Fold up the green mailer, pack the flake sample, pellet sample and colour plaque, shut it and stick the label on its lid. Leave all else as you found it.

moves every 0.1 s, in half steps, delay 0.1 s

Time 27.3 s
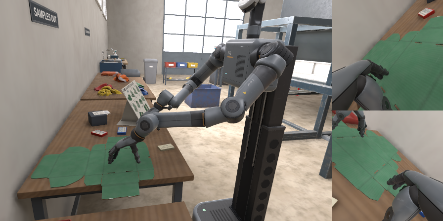C516 R482619536500600500406500466096t517486621i529608623m506609624r482608620e555557619 L455623462498600500599502486096t517513622i529395624m506392624r482393621e567557450

R581500443500492498500
R579500442500492498500e516518485
R574500447500492500500e512516484
R547500468500494500500 L500500500
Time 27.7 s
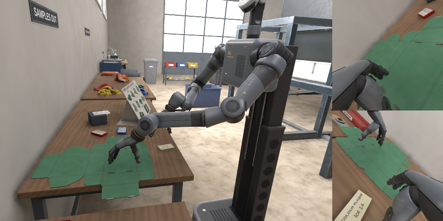C516 R497618525500600500408500461096t517486621i529608623m506609624r482608620e558560617 L455623462498600500599502486096t517513622i529395624m506392624r482393621e567557450

R515500489
hold
hold
hold
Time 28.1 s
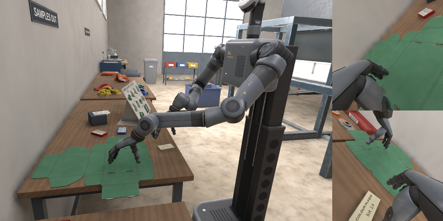C516 R501618522500600500409500459096t517486621i529608623m506609624r482608620e559562616 L455623462498600500599502486096t517513622i529395624m506392624r482393621e567557450

hold
R513524480
R525548463t500503501i500497501m500497501r500498501
R519558472t500504501m500499500
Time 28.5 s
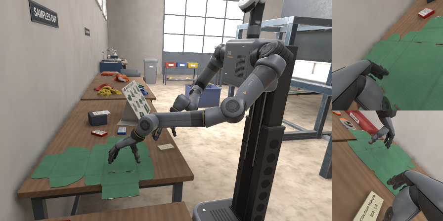C516 R503622519500600500409500459096t517486621i529608623m506609624r482608620e560563614 L455623462498600500599502486096t517513622i529395624m506392624r482393621e567557450

R507556489t500508503i500495502m500498501r500496501
R500544500t500502500i500499500m500497500r500497500
R500528502t500502501i500499501m500497501
R500514502t500499500i500501500m500498500
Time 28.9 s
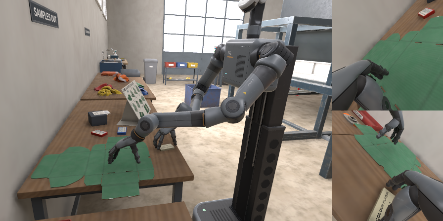C516 R504632517500600500409500459096t517491623i529602625m506605625r482604621e562566609 L455623462498600500599502486096t517513622i529395624m506392624r482393621e567557450

Rm500499500
R500502500
Rt500502500i500497500m500498500r500497500
Rt500508501i499492500m500492500r501492500
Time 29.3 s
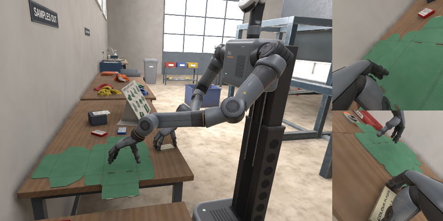C516 R504634517500600500409500459096t517491623i529603625m506604625r482604621e563567608 L455623461498600500599502486096t517513622i529395624m506392624r482393621e567557450

Rt500513501i499488500m500488500r501488500
Rt500511500i499490500m500488500r501488500
Rt500502500i500500501m500502500r500497500
Rt500509502i500499501m500503500
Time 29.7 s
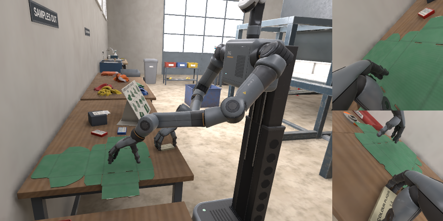C516 R504634517500600500409500459082t517496623i528594625m506595625r483593621e563567608 L455623462498600500599502486096t517513622i529395624m506392624r482393621e567557450

Rt500516502i500495501m500501500
Rt500516502i500492501m500498500r500498500
Rt500515501i499490501m500496500
Rm500495500
hold
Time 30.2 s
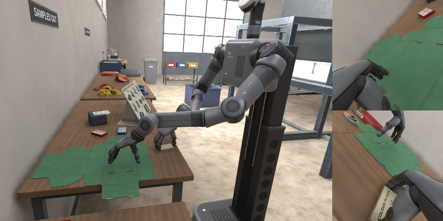C516 R504634517500600500409500459080t517499624i528595625m506597625r483594621e563567608 L455623462498600500599502486096t517513622i529395624m506392624r482393621e567557450

Rt501515501m500496500
hold
R502494500
R502466500
R497440503e486486517
R485446519
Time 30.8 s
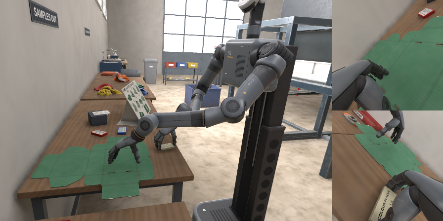C516 R504629517500600500409500459080t517499624i528595625m506597625r483594621e562565610 L455623462498600500599502486096t517513622i529395624m506392624r482393621e567557450

R471468538
R455482561500502500500
R441484579500504500500
R435490585500504500500e487458548
